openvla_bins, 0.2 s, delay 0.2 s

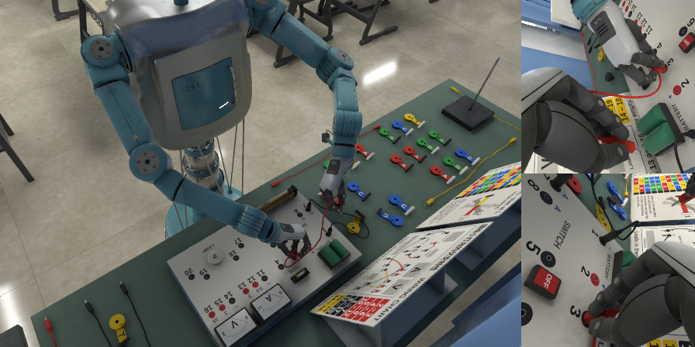R 95 226 1068, 15 77 62, 93 -32 17, 4, tips 13 35 124, 23 48 125, 3 60 126. L 215 85 1023, 34 79 50, 63 -59 51, 3, tips 15 -35 124, 25 -50 125, 7 -56 125. Base. Camera 1026, 1 -64 -77

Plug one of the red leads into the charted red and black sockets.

125 116 117 128 128 128 56 128 128 128 129 129 127 129 126 128 122 133 129 130 125 133 0 128 128 128 128 128 128 128 128 128 128 128 128
